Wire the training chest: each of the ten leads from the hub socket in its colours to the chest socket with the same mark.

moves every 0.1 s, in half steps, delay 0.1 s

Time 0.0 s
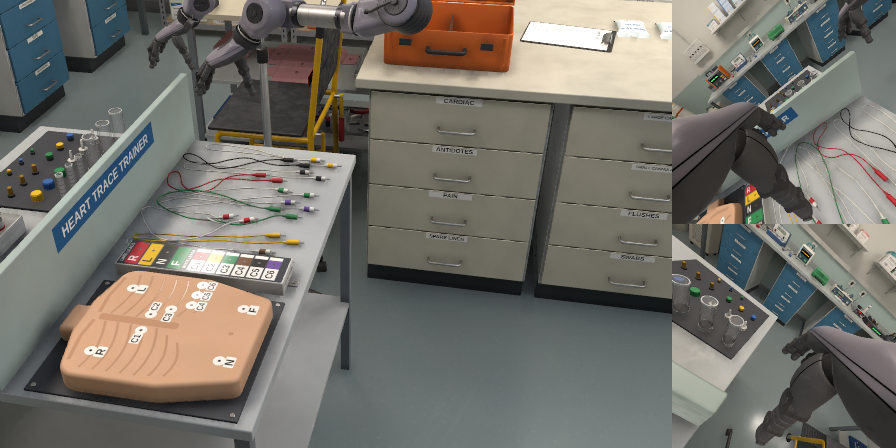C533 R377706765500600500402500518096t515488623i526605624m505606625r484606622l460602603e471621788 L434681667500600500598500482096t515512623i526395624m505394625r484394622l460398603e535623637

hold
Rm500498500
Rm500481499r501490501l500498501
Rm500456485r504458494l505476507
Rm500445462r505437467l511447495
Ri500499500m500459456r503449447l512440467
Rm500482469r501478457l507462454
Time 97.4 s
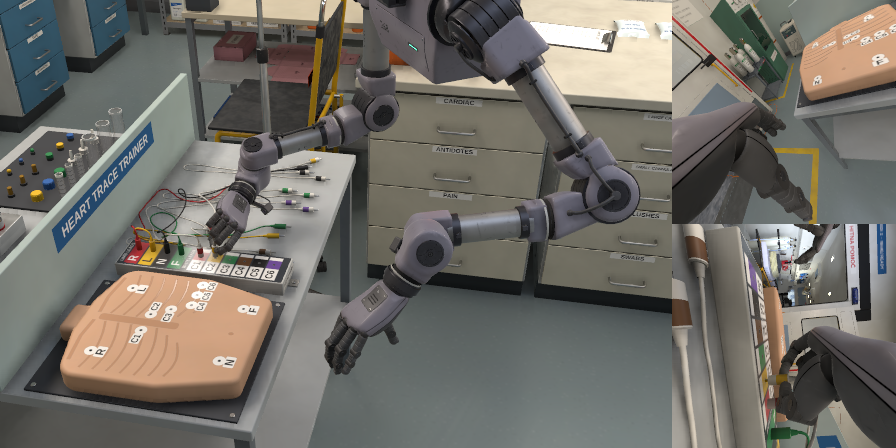C533 R430744590435561455532468411000t513536608i522556610m505545563r488543556l472541552e521690661 L513723492500600500591500541096t515512623i526395624m505394625r484394622l460398603e614665523

R503526510494500494500
R503522510i498474480
R505520510
R509518509
R509518511
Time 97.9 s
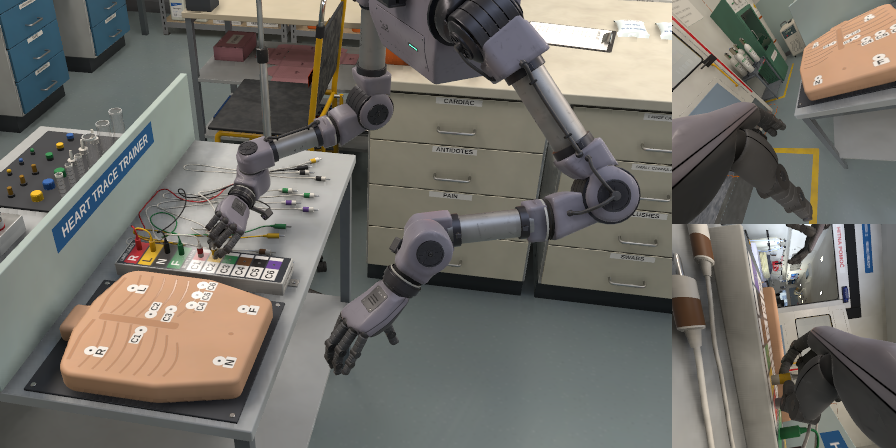C533 R430746590437560451531462413000t509539606i522556610m505545562r488543556l472541551e518690663 L513723491500600500591500541096t515512623i526395624m505394625r484394622l460398603e614665523

R509518513
hold
R507518514
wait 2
R502510506t510520488i498476482
R500502502t509516492i499479487m500501499r500501499
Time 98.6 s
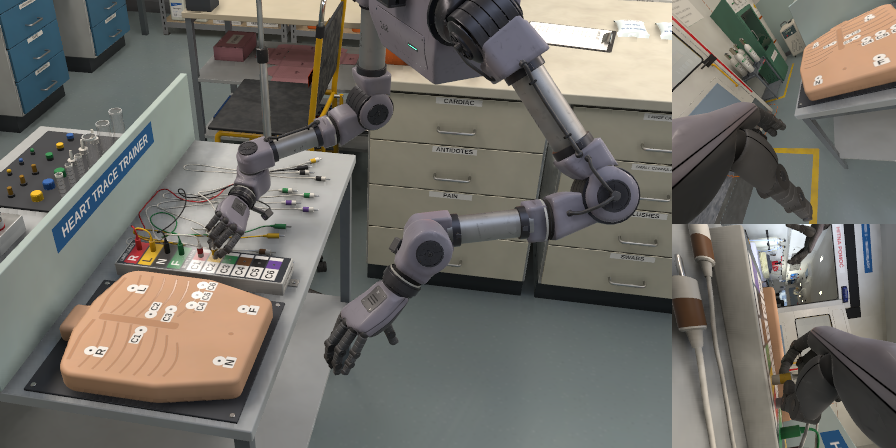C533 R430746590437560451531462413000t509539607i522556610m505545562r488543556l472541551e518690664 L513723491500600500591500541096t515512623i526395624m505394625r484394622l460398603e614665523

R500500500t508511495i499484491l500500499
R500498500t508509496i499486492
Rt507506497i500491494m500499503r500499502l500499502
Rt505498500i500501498m500499506r500499505l501498506
Rt504492501i501508499m500499508r500498508
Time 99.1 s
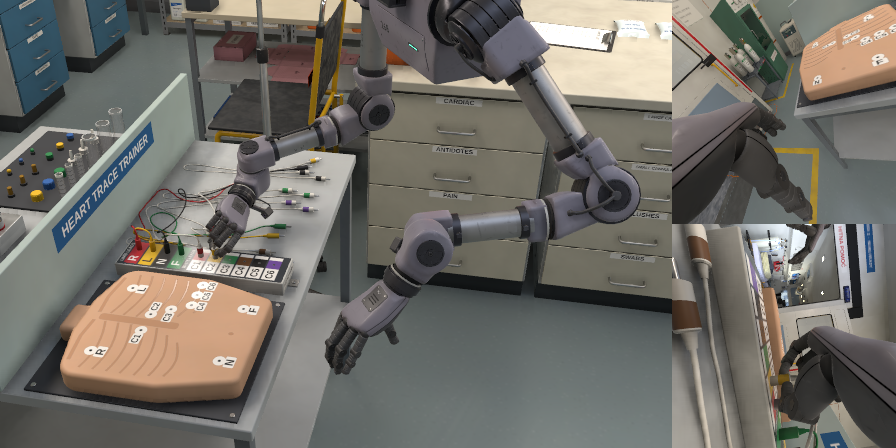C533 R430746590437561452531463413000t511537608i522556610m505545563r488543556l472540551e519690663 L513723492500600500591500541096t515512623i526395624m505394625r484394622l460398603e614665523

Rt504492501i501508499m500500506l501498506
Rt503493500i501508500m500500506r500499505l500499504
Rt501497499i500503500m500499505r500499504l500500503
Ri500500501r500499503
Rt500501500i500499500r500499502l500500501
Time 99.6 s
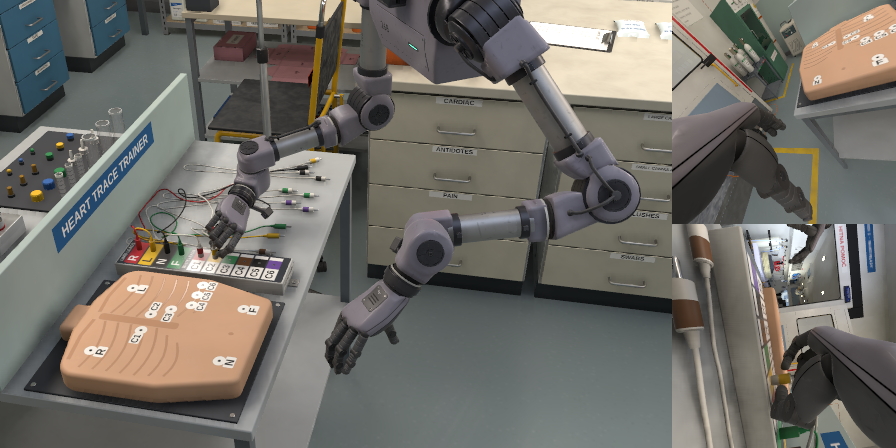C533 R430746590437561452531463412011t516528608i523565609m505544573r489541565l473538559e519690663 L513723492500600500591500541096t515512623i526395624m505394625r484394622l460398603e614665523

R502496502504500500500i500499500
R506492504508500497500t500500501r500500501
R516484505518500497500
R523478513526500494500i500501500
R530472528525502486500t500499500
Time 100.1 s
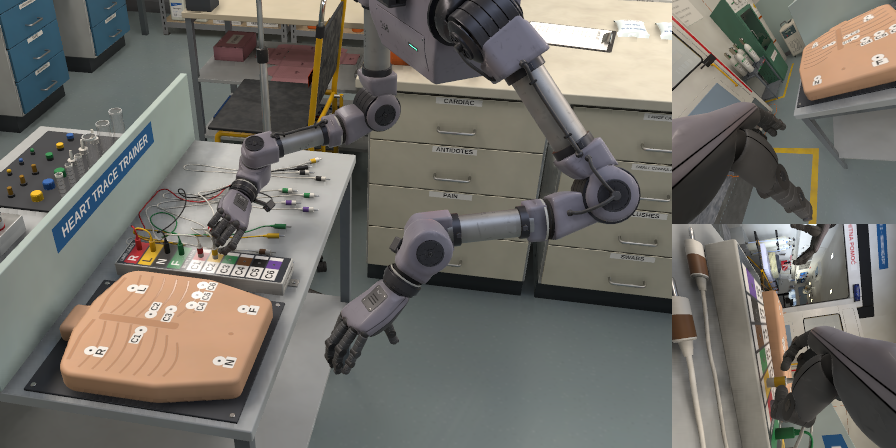C533 R432743591438566457531471410010t516528609i522564609m505543574r489540567l473538560e522690661 L513723492500600500591500541096t515512623i526395624m505394625r484394622l460398603e614665523

R533474544523508478500r500500499
R532480562516514473500
R529488570510518469500
R529492578506518466500
R529496576504520466500
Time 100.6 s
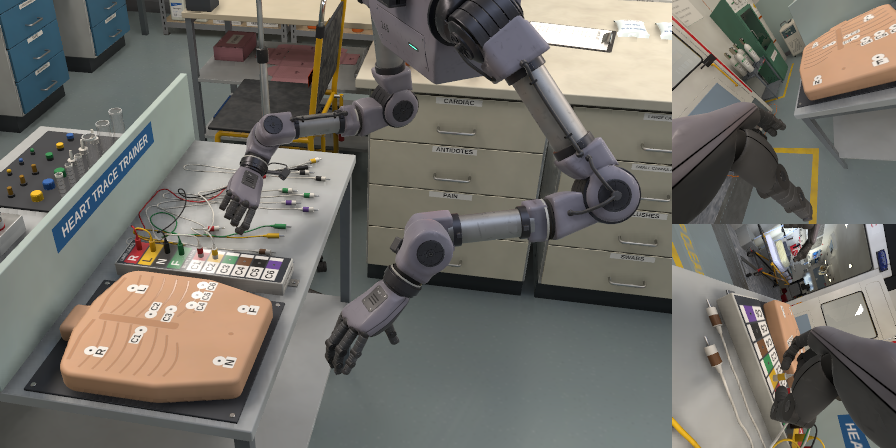C533 R441739606452584474516479403012t516528609i523565610m505543574r489540566l473538560e533689664 L513723492500600500591500541096t515512623i526395624m505394625r484394622l460398603e614665523

R529500574504520466500
R531502574504520466500
R529502576504520466500
R529504574504520466500
R527506574504518466500
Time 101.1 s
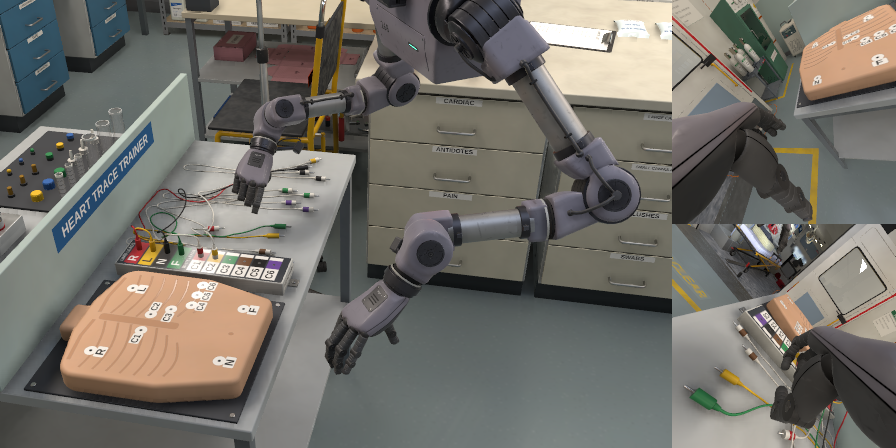C533 R450739627477596484492481402012t516527609i523565610m505543574r489540566l473538560e535685685 L513723492500600500591500541096t515512623i526395624m505394625r484394622l460398603e614665523

R527506574502518466500
R529508576504520466500
R529510576504520466500
R529514574504520466500
R529518576504520466500
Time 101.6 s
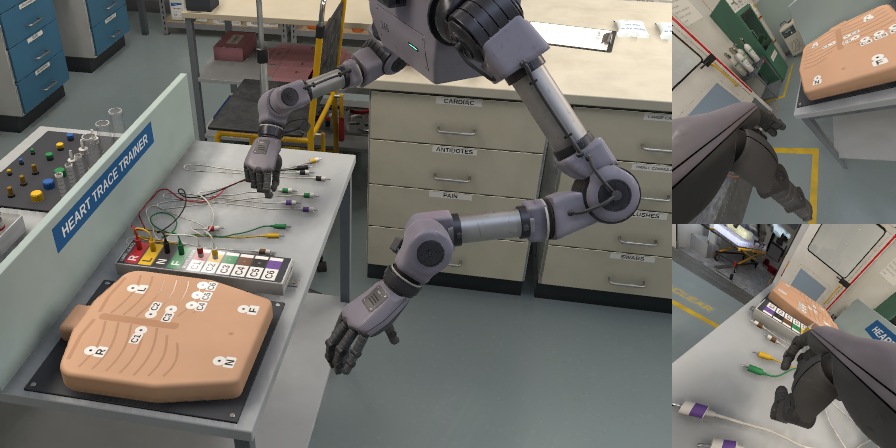C533 R459741647506599488470490405012t516527609i523565610m505543574r489540566l473538560e531674709 L513723492500600500591500541096t515512623i526395624m505394625r484394622l460398603e614665523

R529526576504518468500
R529532574504518468500
R527534568504518470500
R522532557502514474500
R517526541501510482500
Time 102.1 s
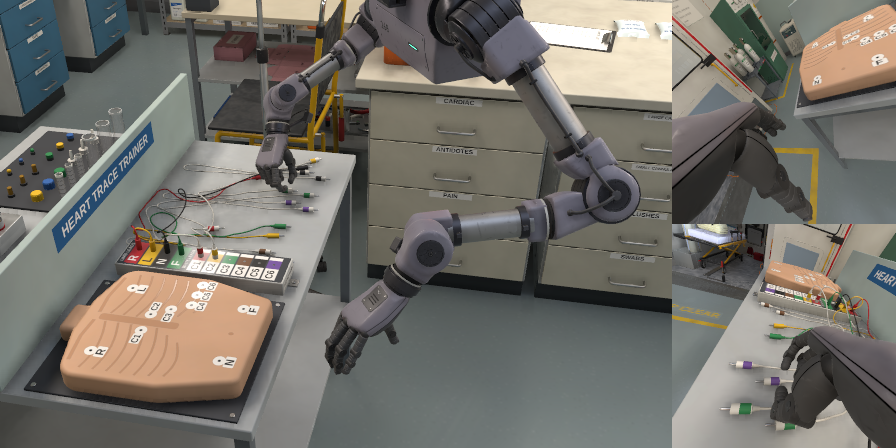C533 R467749666532594488453504412012t516527609i523565610m505543574r489540566l473538560e524661724 L513723492500600500591500541096t515512623i526395624m505394625r484394622l460398603e614665523

R510516525501506488500
R505506512
R500502504
hold
hold
R508504497500498500500t500501500i500499500
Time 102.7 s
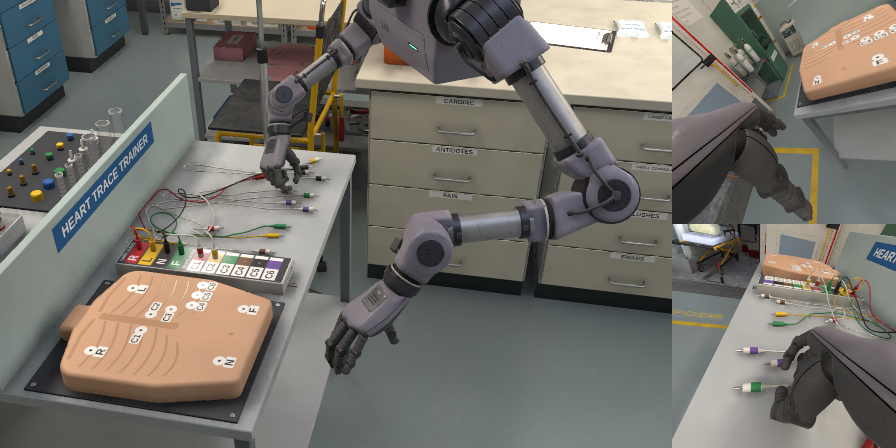C533 R469752671539591487451508413012t516527609i523565610m505543574r489540566l473538560e522660725 L513723492500600500591500541096t515512623i526395624m505394625r484394622l460398603e614665523

R518508497500494500500t500502500i500498500
R532516494500488500500t500503499i500498499
R540522493500484500500t500501500i500499500
R532528494500488500500t500502499i500498499m500500499
R516526497500494500500t500504498i499495498m500500497r500500498l500500498
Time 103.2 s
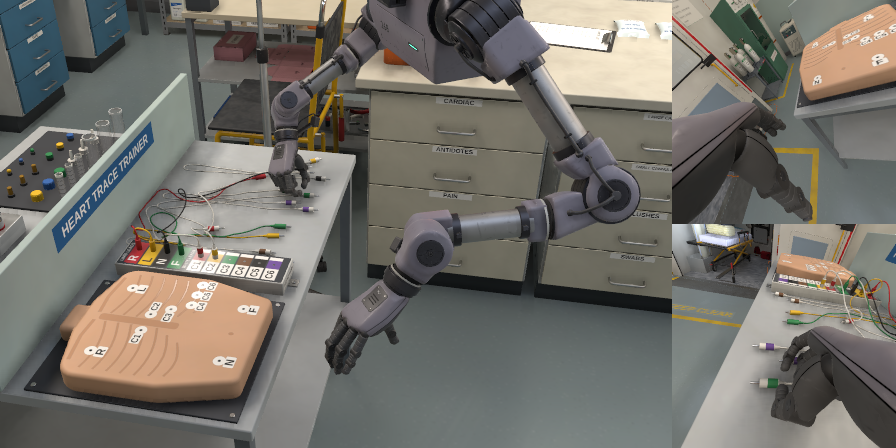C533 R476755670540591490458508409009t516530608i522563609m505543574r489540566l473538560e526663722 L513723492500600500591500541096t515512623i526395624m505394625r484394622l460398603e614665523

R504522500t500499500i500500501m500501500r500500501l500499500
R500518500m500500501r500500501l500500501
R500512500l500500501
Rt499501501i500500501
Rt499504501i499496501
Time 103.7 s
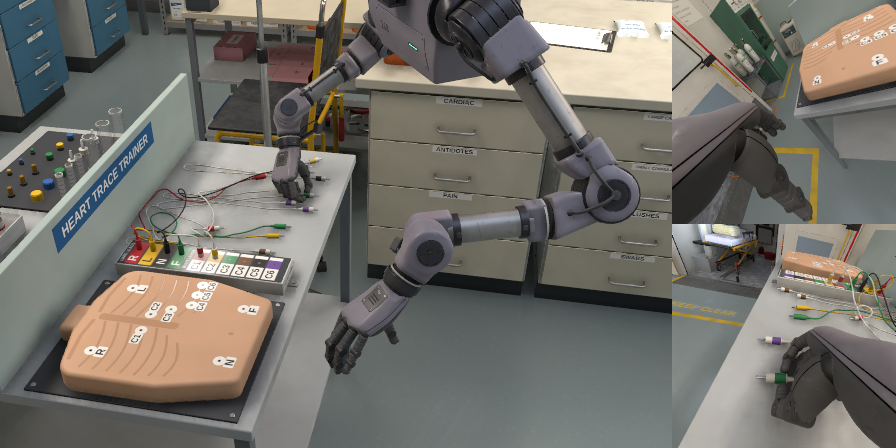C533 R477759669539591491460508409007t516530607i522561608m505544574r489540566l473537559e527666718 L513724492500600500591500541096t515512623i526395624m505394625r484394622l460398603e614665523

Rt499505501
hold
Rt499499501i500501501
Rt500501500i500498499m500500499r500500499l500500499
Rt500504498i500495497m500500497r500500497l500500497
Rt500506498i499493497
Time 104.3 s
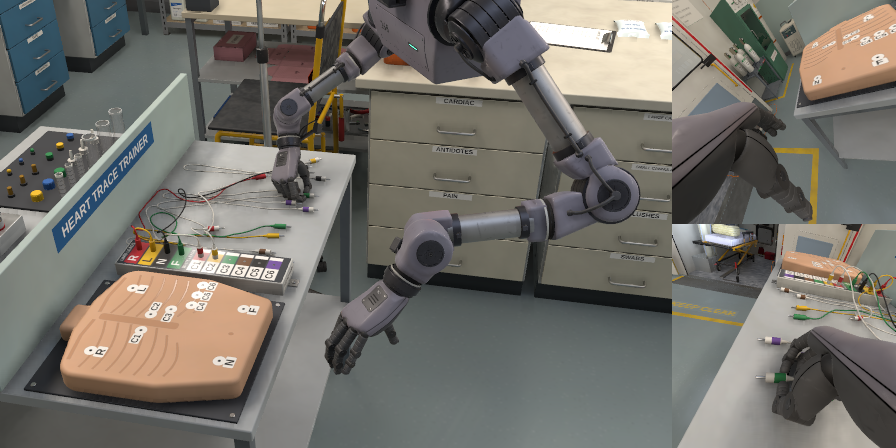C533 R477759669539591491460508409002t516533607i522558609m505543574r489540566l473537559e527666718 L513724492500600500591500541096t515512623i526395624m505394625r484394622l460398603e614665523

Rm500500497r500500497l500500497
Rt500506498m500500497r500500497l500500498
Rt500507498m500500497l500500498
Rm500500497r500500497l500500498
hold
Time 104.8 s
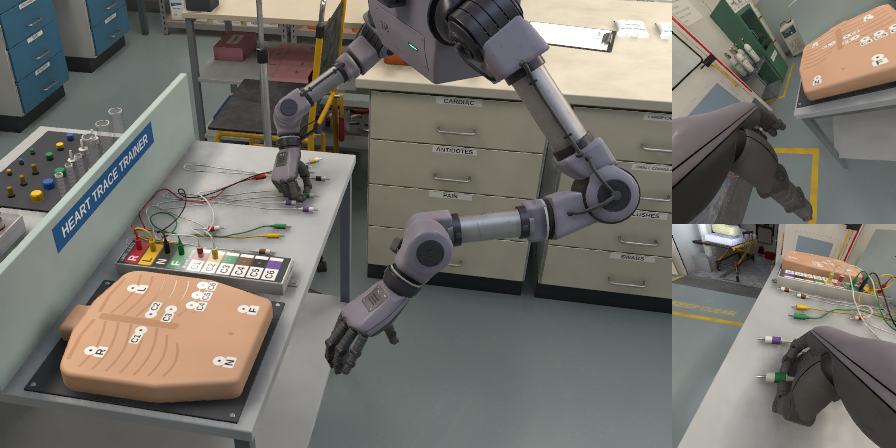C533 R477759670539591491460508409001t516534607i522556608m505544569r489540561l473537555e527666718 L513724492500600500591500541096t515512623i526395624m505394625r484394622l460398603e614665523

R502504500t500508497i499493497m500500497r500501497l500501498
R502494500t500511496i499490495m500500497
R500482498m500500497r500501498l500501498
R495462492500498502500i499491496m500501498r500501498
R491446483498494506500t503506498i500495499m500501498l500501499
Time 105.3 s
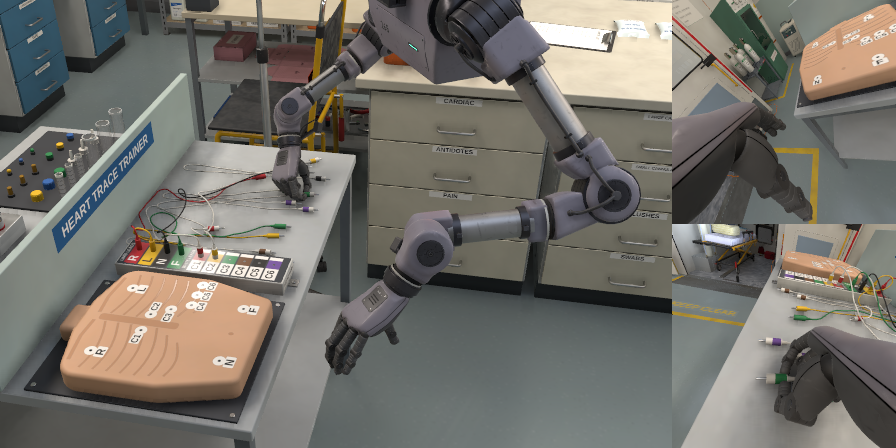C533 R477758669540591491460508409000t514535607i522556608m505544565r488541558l473538552e527665720 L513723492500600500591500541096t515512623i526395624m505394625r484394622l460398603e614665523

R483438461495490516500t503505498i500496499r500501499
R474436440490486525500r500501499l500501499
R469442426488484529500l500501499
R467452426488482531500
R467460424490482531500
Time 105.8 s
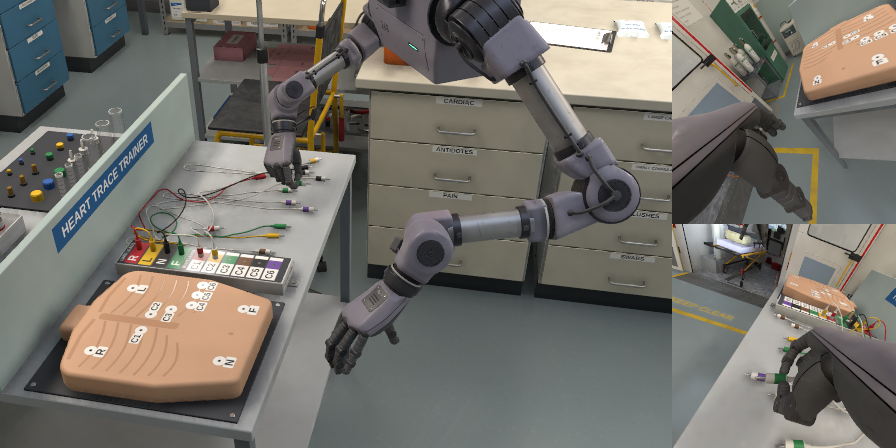C533 R471743658525596489469497405001t515534608i522556609m505545563r488543555l472540551e528662723 L513723492500600500591500541096t515512623i526395624m505394625r484394622l460398603e614665523

R467468426490482531500
R465474426488482531500
R467480426488482531500
R469486428488482531500i499495497
R467490426488482531500
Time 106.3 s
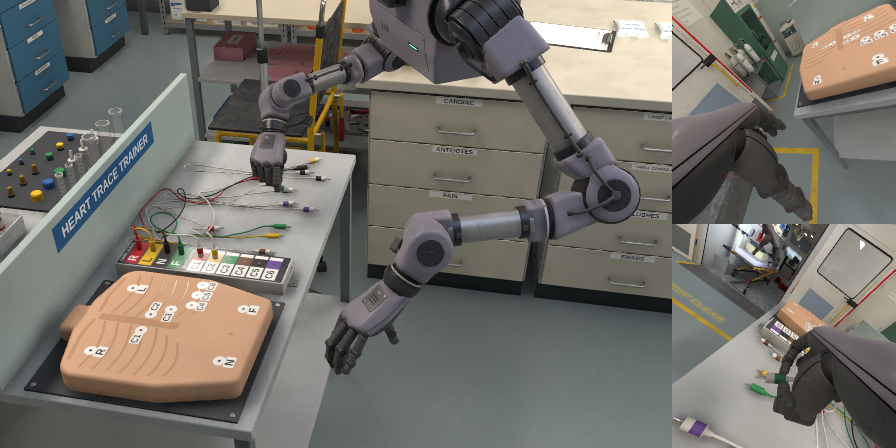C533 R461735638500598482488482402001t516534608i522556609m505545563r488543555l472540550e531674708 L513723492500600500591500541096t515512623i526395624m505394625r484394622l460398603e614665523

R467492428490484531500
R467492428490484531500
R467492428490482531500
R465490426490482531500
R465492428490482531500
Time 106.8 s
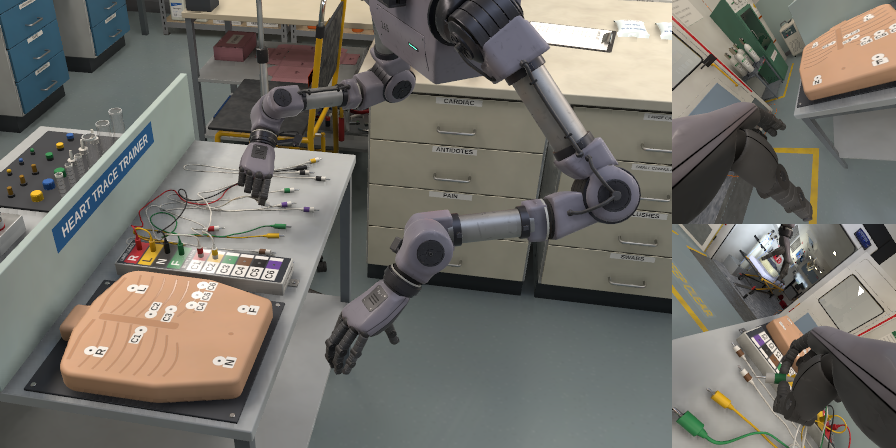C533 R452732618476593470510472405001t516534608i522556609m505545563r488543555l472540550e532685686 L513723492500600500591500541096t515512623i526395624m505394625r484394622l460398603e614665523

R467496428488482531500
R467498428488482531500
R467500428490482531500
R467502430490484531500
R467508432490484529500
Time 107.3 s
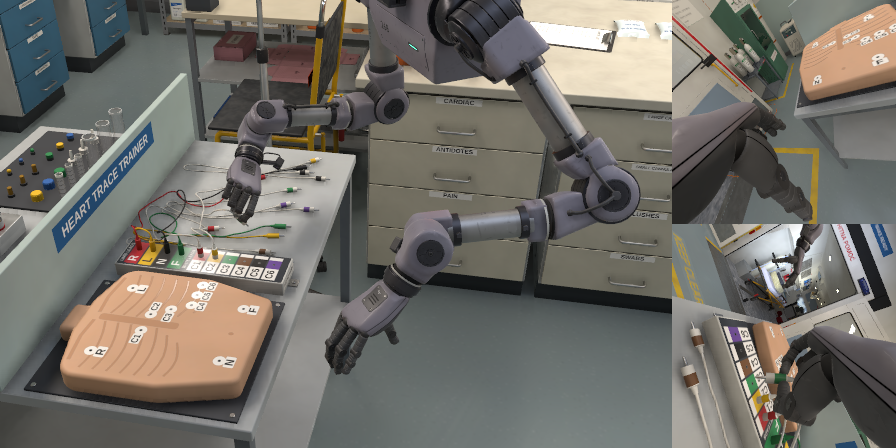C533 R442731599458580457534469411001t516534608i522556609m505545563r488543555l472540550e527689667 L513723492500600500591500541096t515512623i526395624m505394625r484394622l460398603e614665523

R475524448491486523500
R484538465495490516500t501507497i499494497
R493538484t502508497i500493496
R500528496t502510496i499492495
R500514500t502508497i500493496
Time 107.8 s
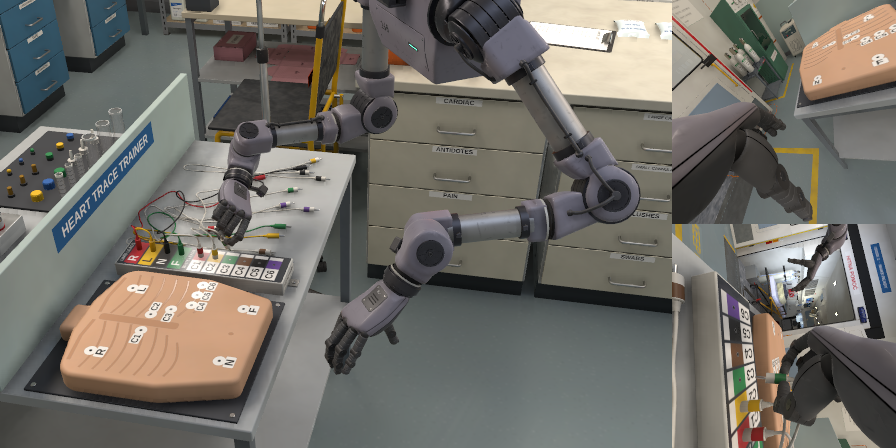C533 R436737586449568447548472417001t516534608i522556609m505545563r488543555l472540550e520690658 L513723492500600500591500541096t515512623i526395624m505394625r484394622l460398603e614665523

R500504502t501505498i499496498
hold
hold
hold
hold
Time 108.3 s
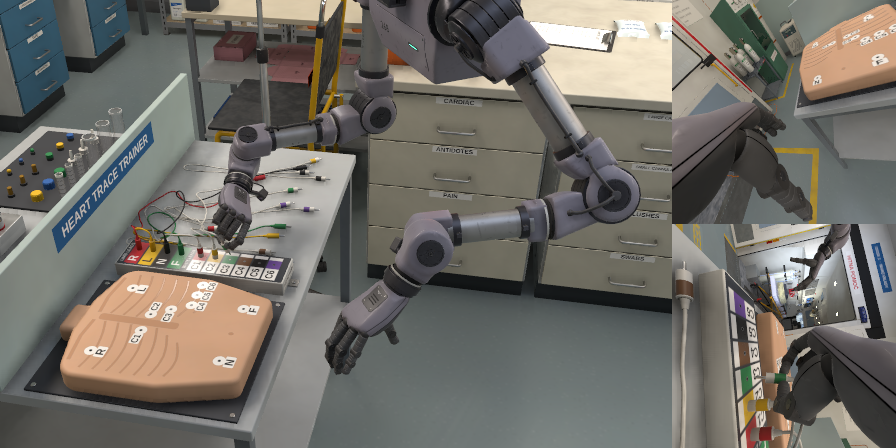C533 R436738586449568447548472417001t516535608i522556609m505545563r488543555l472540550e519690658 L513723492500600500591500541096t515512623i526395624m505394625r484394622l460398603e614665523

R500508502
R498514502502500502500
R498514498
R497510492
R497510492
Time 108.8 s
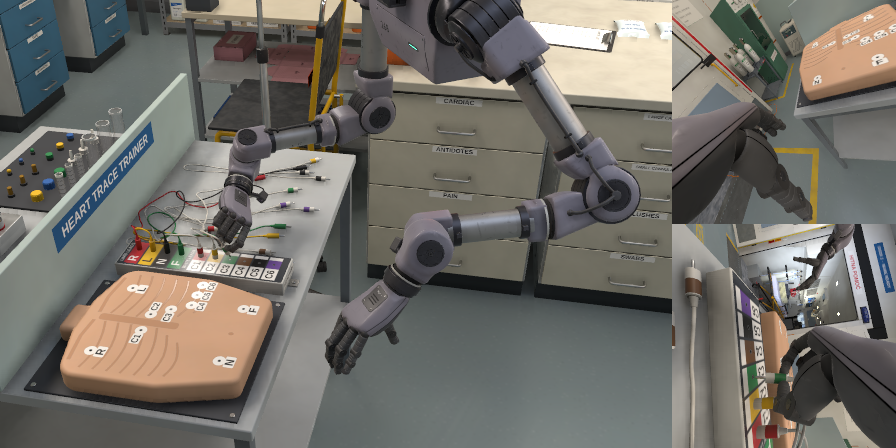C533 R436741586449569448548473417001t516535608i522556609m505545563r488543555l472540550e519690658 L513723492500600500591500541096t515512623i526395624m505394625r484394622l460398603e614665523

R498508494
R502504500
R506500506
R511500511
R511502511
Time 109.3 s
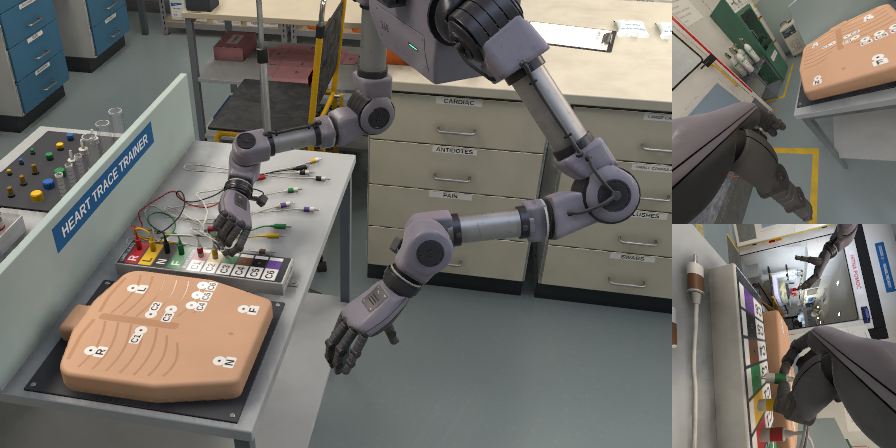C533 R436742586449568448548473417001t515535608i522556609m505545563r488543555l472540550e519690657 L513723492500600500591500541096t515512623i526395624m505394625r484394622l460398603e614665523

R511504511t502506497i499494497
R511502511t503507496i500493496
R509502507t503509496i499492496
Rt503510495i499491495
Rt503512494i499490494
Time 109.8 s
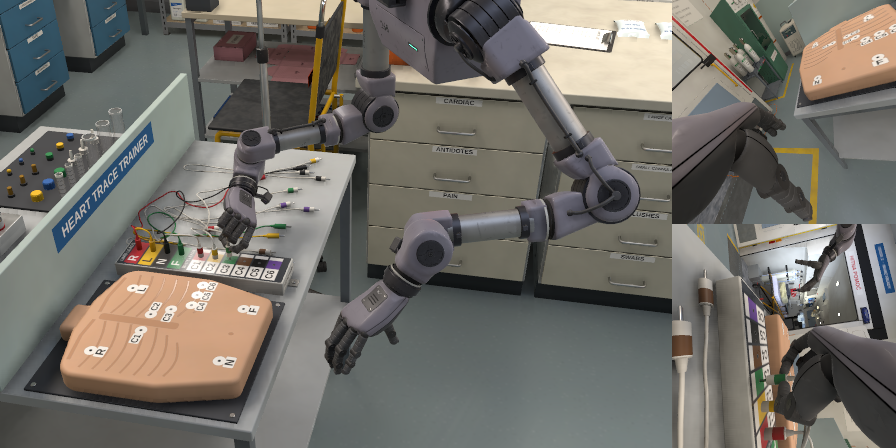C533 R438742588449568448548473417001t515534608i522556609m505545563r488543555l472540550e521690660 L513724492500600500591500541096t515512623i526395624m505394625r484394622l460398603e614665523

Rt504513493i499489493
Rt504516492i499486492r500500501l500500501
R502506502t506523485i499480485m500500501
R504510504500500498500t506526483i498478483
R502518506498500496500t507527483i498477482
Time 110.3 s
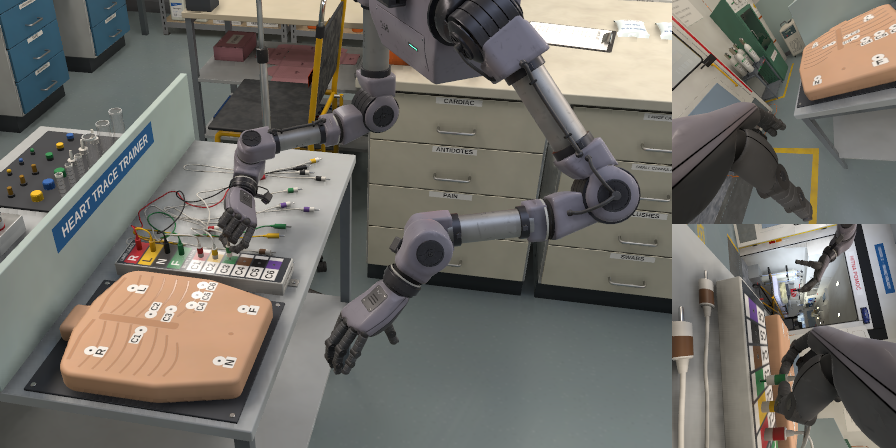C533 R438742588449568448548473417001t514535608i522556609m505545563r488543556l472540551e521690660 L513723492500600500591500541096t515512623i526395624m505394625r484394622l460398603e614665523

R503524508494500494500i498476482m500500499
R501526508491500493500t507526484
R501526512493500492500i498475481
R501526510498500494500
R501524510500500498500
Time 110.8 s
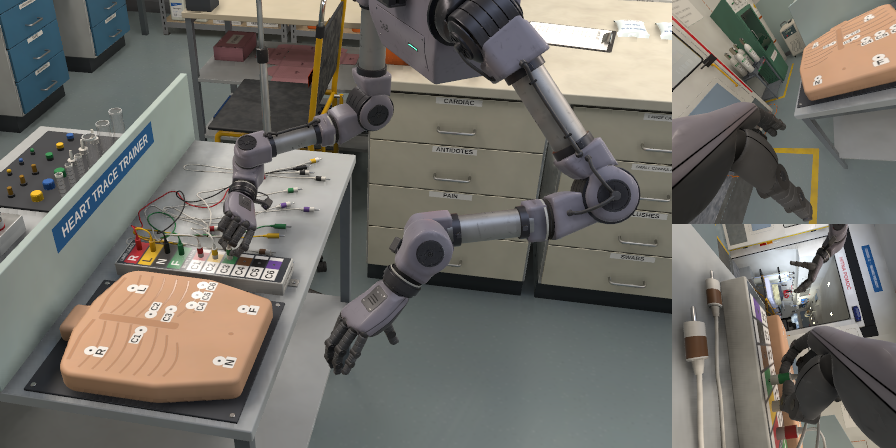C533 R438745589452567444547465419000t509540606i522557610m505545563r488543556l472540551e518690662 L513723491500600500591500541096t515512623i526395624m505394625r484394622l460398603e614665523

R503520510
R505516512502500500500
hold
R505516514i498474480r500500499l500500499
hold
R503516514
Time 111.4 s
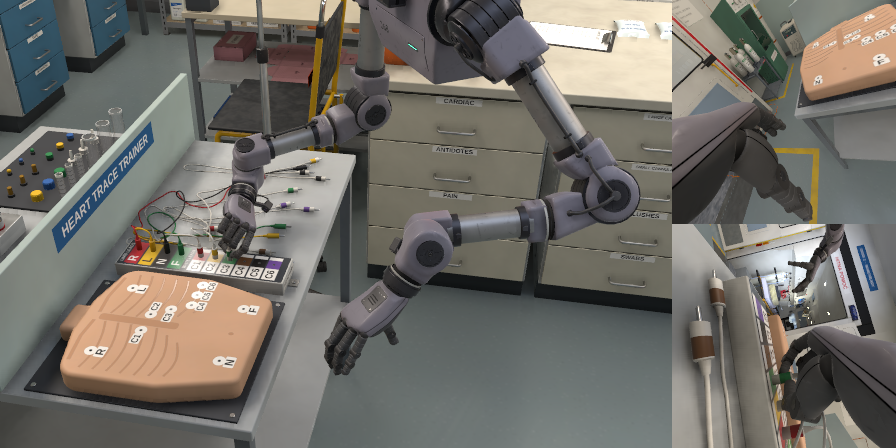C533 R438746589453567443546463419000t509540606i522557610m505545562r488543556l472540551e517690663 L513723491500600500591500541096t515512623i526395624m505394625r484394622l460398603e614665523

hold
hold
R503510508t510518489i498476484
R500502502t509514492i498480487m500501499l500501500
R500500500t509510495i499484491r500501499
R500500500t507508497i499486493
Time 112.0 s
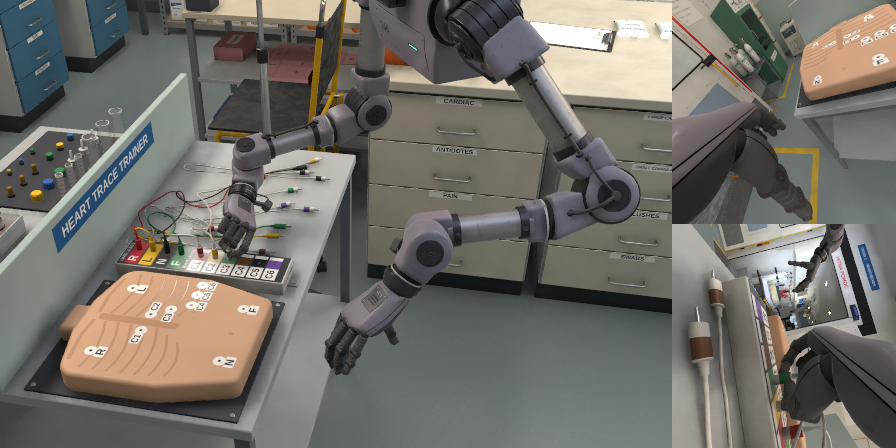C533 R438746589453568444546464419000t509540607i522557610m505545562r488543555l472541550e517690662 L513723492500600500591500541096t515512623i526395624m505394625r484394622l460398603e614665523

R500500502t506504498i499491495m500499503r500499502l500499502
Rt505497500i500501498m500499506r500499505l500499504
Rt504492500i501507499m500499508r500498508l501498506
Rt505492501i501508500m500500506l500499505
Rt503493501i501507500m500500506r500499506l500499504
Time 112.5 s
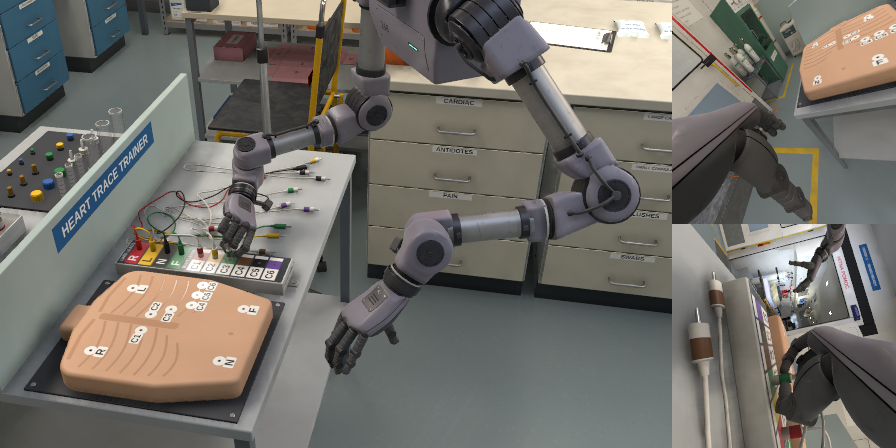C533 R439746589453568444546465419004t514533608i522561609m505544568r488542561l473539555e517690662 L513723492500600500591500541096t515512623i526395624m505394625r484394622l460398603e614665523

Rt501497500i500503500m500499505r500498506l500499503
Rt500499500i500500501m500499505r500498506
Ri500499500
R502496500502500502500i500499500m500500503
R508490503508500503500i500500499
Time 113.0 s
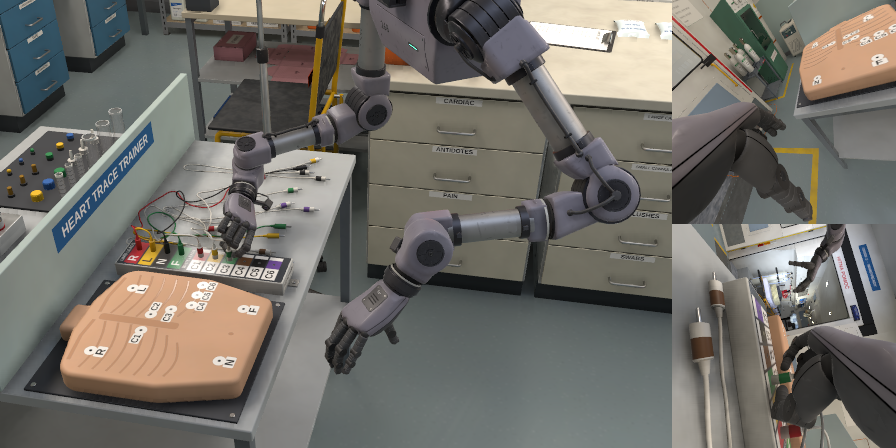C533 R438746589453568444546465419010t515528608i522564610m505543574r489539569l473538559e517690662 L513723492500600500591500541096t515512623i526395624m505394625r484394622l460398603e614665523

R519480511516498507500i500501500r500501499
R523470519522500507500m500501499r500501497
R519456521520508497500
R513446517515516483500m500500498
R507450514510520473500
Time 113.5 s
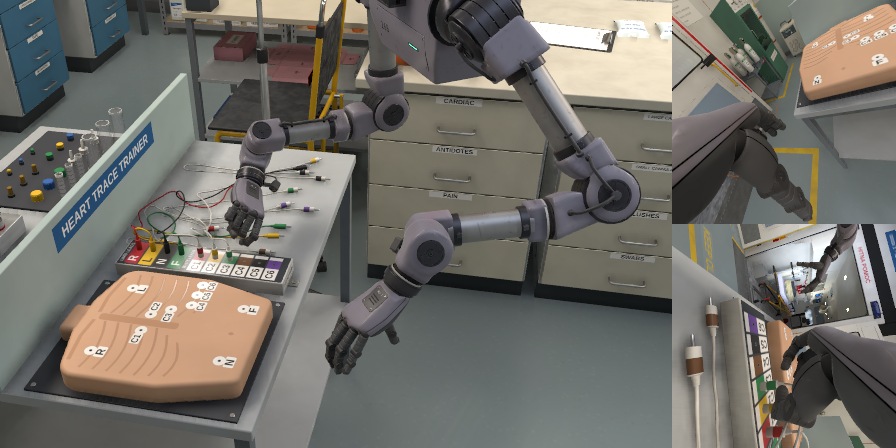C533 R443738593451575456544478413011t515528608i523565610m505544575r489540566l473538559e527690660 L513723492500600500591500541096t515512623i526395624m505394625r484394622l460398603e614665523

R501462512506522470500
R501476510504524470500
R501486510504524470500
R501490510502524468500
R499490512502524468500
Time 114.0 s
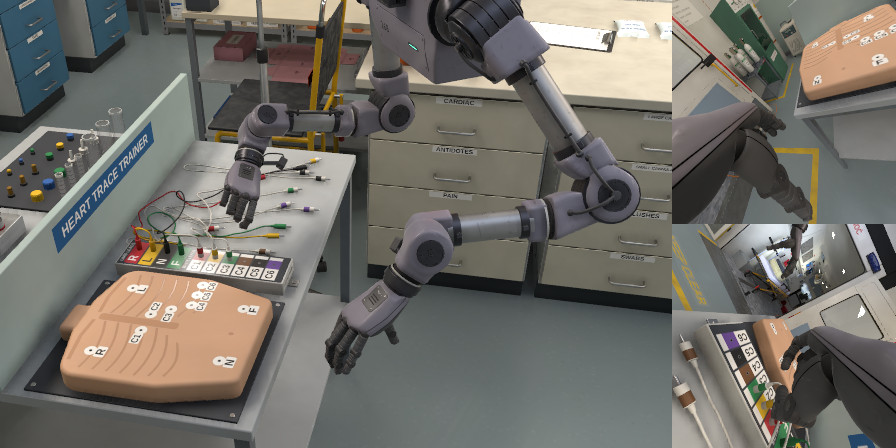C533 R444731597466589469518474405011t515528608i523565610m505543574r489540566l473538559e530689657 L513723492500600500591500541096t515512623i526395624m505394625r484394622l460398603e614665523

R499490512504524468500
R501492510504524470500
R501494508502522472500
R501496508502518476500
R501498508503512482500
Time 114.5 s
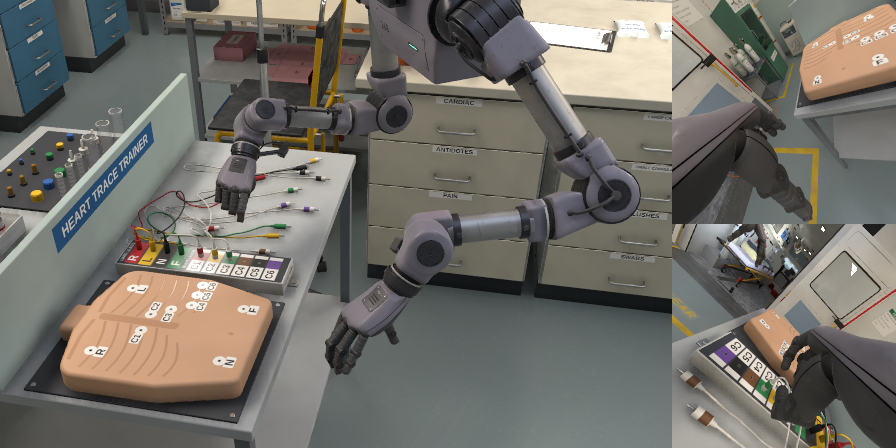C533 R445729600486596476491474404011t515528608i523565610m505543574r489540566l473538559e529690657 L513723492500600500591500541096t515512623i526395624m505394625r484394622l460398603e614665523

R500500504501508490500
R500500502
hold
hold
B504501504
B515506516
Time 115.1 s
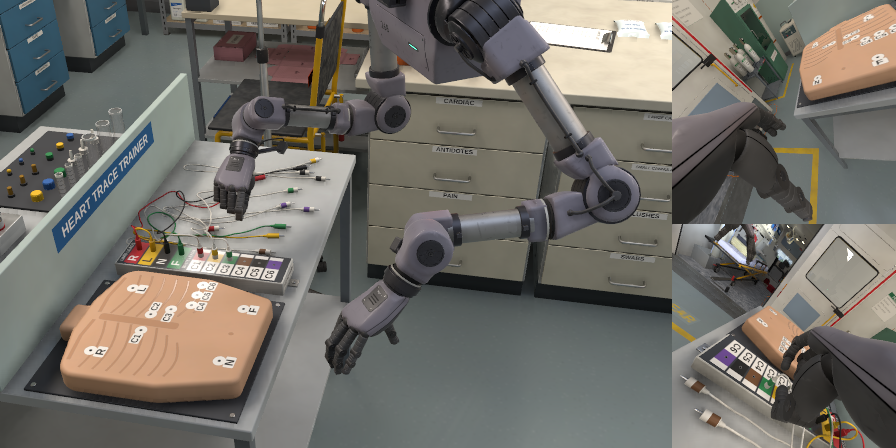C533 R445729601491597477484476404011t515528608i523565610m505543574r489540566l473538559e528690657 L513723492500600500591500541096t515512623i526395624m505394625r484394622l460398603e614665523

B529514531
B541520543
B546523549
B543522547
R502500502500500498500 B534517537
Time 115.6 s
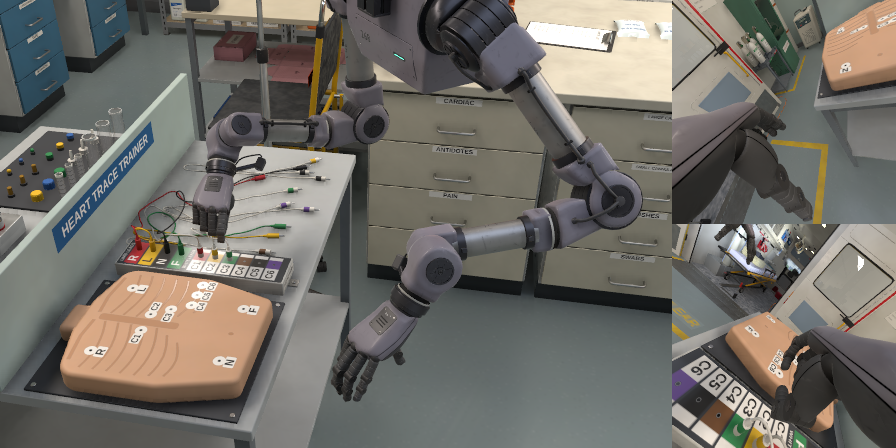C533 R436729575493597476496476403011t515528608i523565610m505543574r489540566l473538559e512690641 L516723475500600500586500551096t515512623i526395624m505394625r484394622l460398603e613665518

B520509522
hold
hold
R502502504
hold
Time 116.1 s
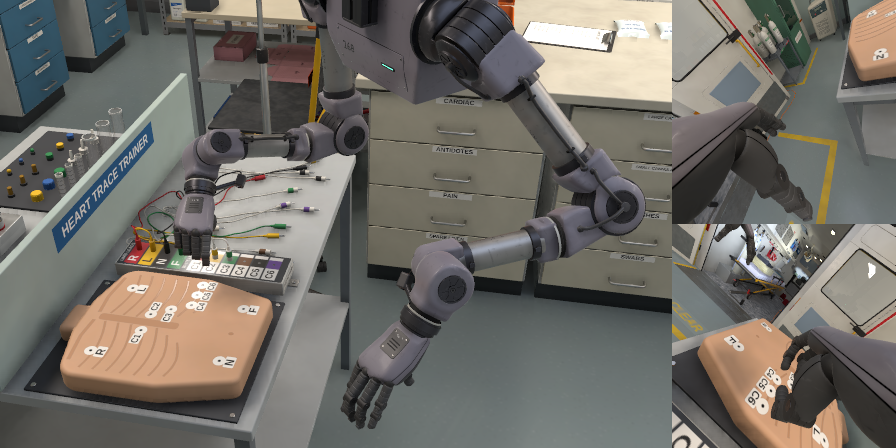C533 R433729560496597476503476403011t515528608i523565610m505543574r489540566l473538559e503690630 L520724465500600500582500557096t515512623i526395624m505394625r484394622l460398603e613665514

hold
hold
R503500508500502498500
R505498516502506494500
R508496530503512488500
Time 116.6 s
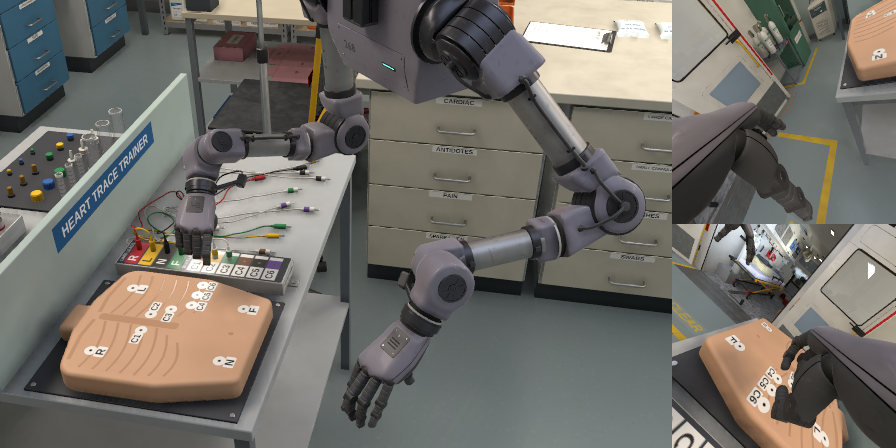C533 R433729560496597476502476403011t515528608i523565610m505543574r489540566l473538559e503690631 L520723465500600500582500557096t515512623i526395624m505394625r484394622l460398603e613665515

R511496543503518482500
R514500557505524478500
R516504565504526476500
R518508565504526474500
R518512567506528472500
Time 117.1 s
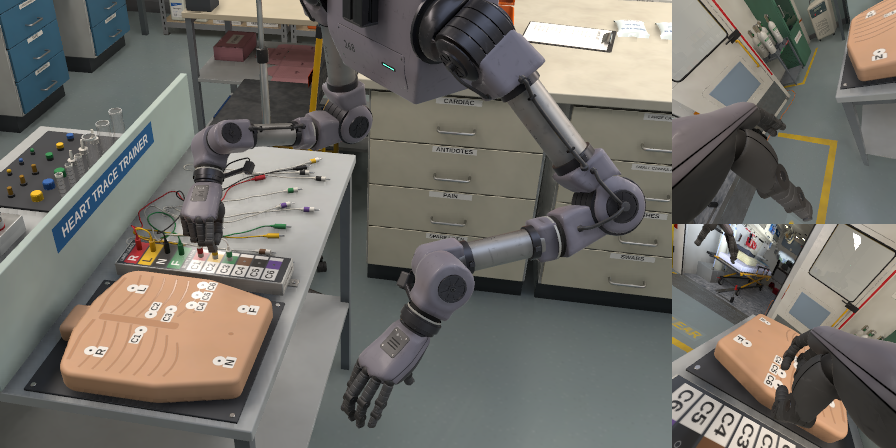C533 R437729572509597478481480404011t515528608i523565610m505543574r489540566l473538559e505688645 L520723465500600500582500557096t515512623i526395624m505394625r484394622l460398603e613665514

R518514567506528472500
R518516567504526474500
R518520567504526474500
R518528567506528474500
R518544567506528474500
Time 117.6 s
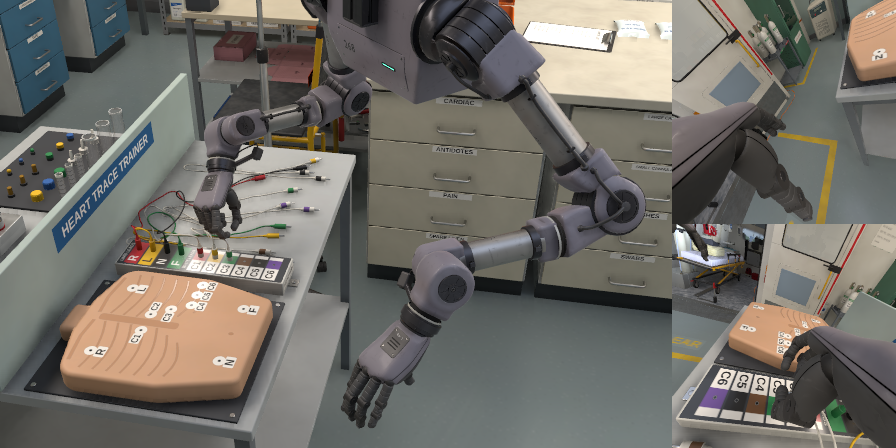C533 R442732590528594478455493411011t515528608i523565610m505543574r489540566l473538559e505681668 L520723465500600500582500557096t515512623i526395624m505394625r484394622l460398603e613665514

R518560567506526474500
R516568559505524478500
R513568547503520482500
R510552531503512488500
R505530518502508494500
